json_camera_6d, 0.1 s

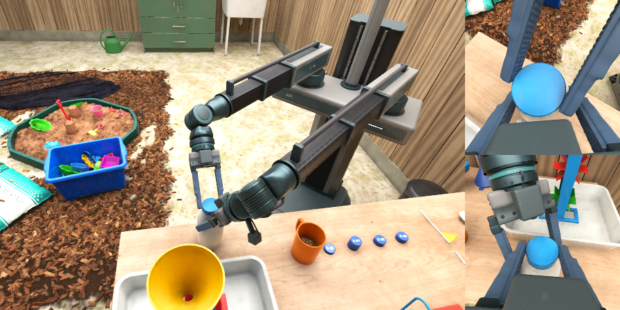R -58 126 728, 16 96 -22, -97 11 -22, 47. L -59 177 765, -46 37 81, 68 -44 59, 72. Camera 1542, 7 -76 -65
{"right": {"position": [-0.058, 0.126, 0.728], "rotation": [0.191, -0.251, -0.949, -0.968, 0.109, -0.224], "gripper": 0.047}, "left": {"position": [-0.059, 0.177, 0.765], "rotation": [-0.572, -0.819, 0.042, 0.676, -0.442, 0.589], "gripper": 0.072}}

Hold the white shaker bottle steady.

{"right": {"position": [-0.056, 0.126, 0.729], "rotation": [0.065, -0.239, -0.969, -0.998, -0.041, -0.057], "gripper": 0.008}, "left": {"position": [-0.059, 0.178, 0.765], "rotation": [-0.575, -0.817, 0.039, 0.674, -0.445, 0.590], "gripper": 0.063}}
